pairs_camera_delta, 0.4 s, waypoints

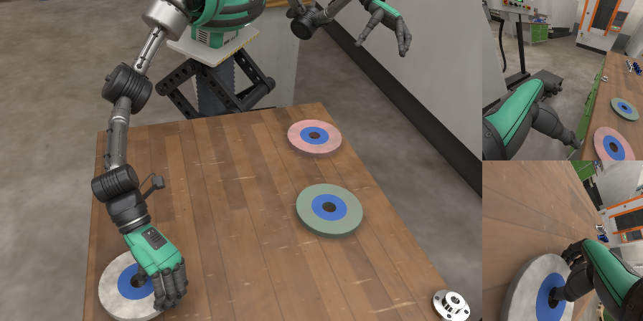R -152 246 712, -16 92 35, 89 29 -36, 54, tips 15 7 124, 20 77 126, 4 75 126, -12 71 122, -27 72 109. L 377 -312 1033, -33 94 -5, -85 -28 44, 96, tips 15 12 123, 21 -106 124, 4 -106 125, -13 -107 122, -28 -104 102. Camera 678, 0 -74 -67

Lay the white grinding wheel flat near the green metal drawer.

R: position x=-3 y=+2 z=+4 rotation rx=+0.4 ry=-0.3 rz=+0.3 grip=-19 thumb thumb_x=+2 thumb_y=+42 thumb_z=-9 index index_x=+0 index_y=-17 index_z=-3 middle middle_x=+0 middle_y=-9 middle_z=-4 ring ring_x=+0 ring_y=+2 ring_z=+0 little little_x=+0 little_y=+3 little_z=+0 | L: position x=-1 y=+0 z=-1 rotation rx=+0.0 ry=+0.1 rz=+0.0
